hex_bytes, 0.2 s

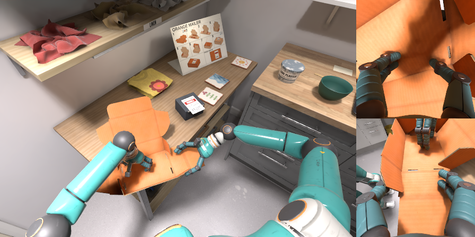R 32 745 398, -79 54 -29, -35 -1 94, 95, tips 0 -57 146, 12 55 147, -12 55 146. L -163 763 383, 3 99 12, -99 2 11, 62, tips 0 37 144, 12 -38 145, -12 -45 147. Base. Camera 1582, 1 76 65, 100 -2 0

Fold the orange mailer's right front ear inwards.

8AB9038598008008003E580080080080080080080080080080080080080080080068D800800800800800800800800800800800800
